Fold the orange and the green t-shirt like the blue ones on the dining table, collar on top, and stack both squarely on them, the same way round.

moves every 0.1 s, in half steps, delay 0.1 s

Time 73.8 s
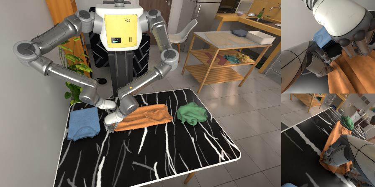C542 R457676393500600500597500523000t517544635i526556636m510558636r489551631e362579407 L463676367500600500597500523000t517461634i526448635m506448634r489449632e544589427

Rt507546473 Lt506458476
Rt507546473 Lt506457476i492525486m499512493
Rt507546473 Lt506457476i492526486
Rt507546473 L503504503t506457476m499513494
Rt507546473 Lt506456476m497514493
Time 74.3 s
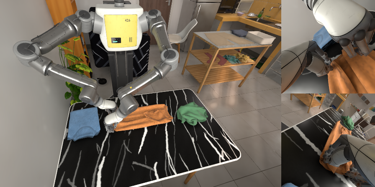C542 R457676393500600500597500523000t517545635i526556636m510558636r489551631e362578407 L463676367500600500597500523000t517460634i526448635m508448634r489449632e544589427

Rt507546473 Lt506456475
R499504502t507546472m496483491 Lt506456475
Rt507546472 Lt506456475
Rt507546472 Lt506456475
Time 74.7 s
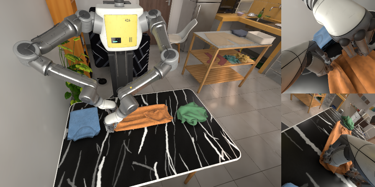C542 R456676393500600500597500523000t518545635i526556636m507558636r489551631e362578407 L463676367500600500597500523000t517460634i525448635m507449635r489449632e544589427

Rt507545473 Lt506456475
Rt507545472 Lt506456475
Rt507545473 Lt506456475
R500506503t507545473 Lt506456475
Rt507545473 Lt506456475
Rt507545473 Lt506456475
Rt507545473 Lt506456475
Rt507545473 Lt506456475
R500498503t507545473 L503496503t506456475
R503484503500502500500t507545473 L505484504500502500500t506456475
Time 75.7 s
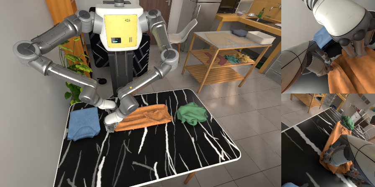C542 R456676393500600500597500524000t518545635i526557636m503555635r489550631e362578407 L463676367500600500597500523000t517460634i525448635m507449635r489449632e544589427

R504472501t507545473 L506472505t506456475
R505466504t506545473 L506462505t506456475
R509466505t506544473 L511462506499500502500t506456475
R516468505500500503500t506544473 L516466505500500503500t506456475
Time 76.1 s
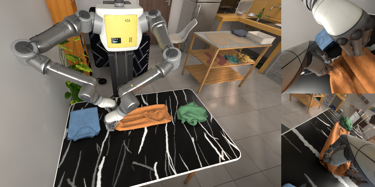C542 R457671393500600500597500523000t518546635i526557636m503555635r489550631e361576407 L463671367500600500597500523000t517460634i525448635m507449635r489449632e547586426

R521470506t506544473 L519472508499500504500t506456475
R523472506500500503500t506544473 L522472508499500504500t506456475
R524470509t506544473 L522472508t506456475
R522470508497500503500t506544473 L521472506500500503500t506456475e522486505
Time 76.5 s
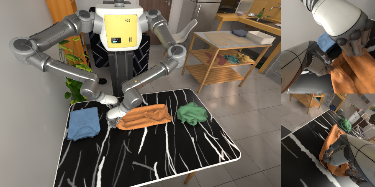C542 R460665394498600500597502523000t518546635i526557636m503555635r489550631e363573406 L467665368498600499597502523000t517460634i525448635m507449635r489449632e553583427

R521472506499500504500t506544473 L521470506499500504500t506456475e523482503
R522472508t506544473 L522470508499500504500t506456475e526490509
R522472508500500503500t506544473 L522472508499500504500t506456475e525490507
R522472508497500503500t506544473 L522472508t506456475e522490508
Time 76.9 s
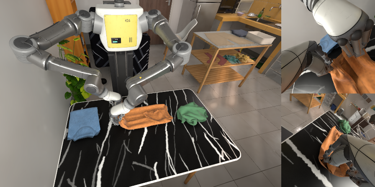C542 R465659395496600500597504523000t518546635i526557636m503555635r489550631e365571404 L471659369495600498597505523000t517460634i525448635m507449635r489449632e560579429

R518478507t506544473 L516476505500500503500t506456475e515494504
R509488505t506544473 Lt506456475
Rt506544473 Lt506456475
Rt506544473 Lt506456475
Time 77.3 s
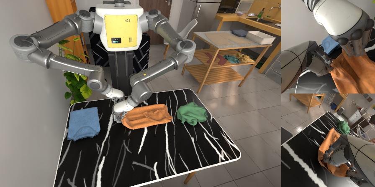C542 R468655396495600499597505523000t518546635i526557636m503555635r489550631e367569402 L475655369493600498597507523000t517460634i525448635m507449635r489449632e564576430

Rt506544473 Lt506456475
Rt506544473 L502498504t506456475
R500498503t506544473 Lt506456475
R505494504500500503500t506544473 L507496504t506456475
